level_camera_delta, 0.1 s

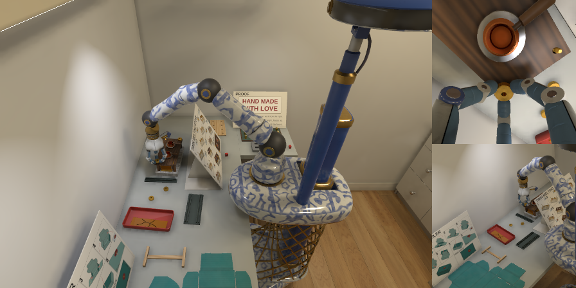R -291 891 988, 0 100 -1, 28 -1 -96, 19, tips 0 -18 146, 16 8 146, -15 8 146. Base. Camera 993, 1 62 78, 100 -1 0

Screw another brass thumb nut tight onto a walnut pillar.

R500501500501555499485t500508497i489494495m509493495 B500500500
